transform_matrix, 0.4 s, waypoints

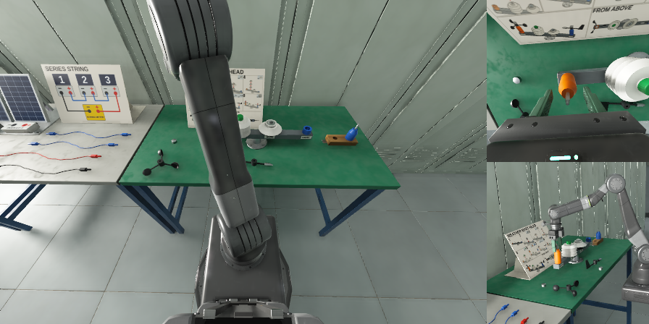R 542 171 160, 0 0 -100, -2 -100 0, 60. Base. Head 0 50. Camera -91 1 588, 64 0 -77, 0 -100 0
matrix: 1.000 -0.016 0.002 0.542 -0.016 -1.000 0.005 0.171 0.001 -0.005 -1.000 0.160; gripper: 0.060
base: 0.000 0.000 0.000
head: 0.000 0.871

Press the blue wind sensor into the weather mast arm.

matrix: 1.000 -0.025 0.001 0.542 -0.025 -1.000 -0.005 0.156 0.001 0.005 -1.000 0.220
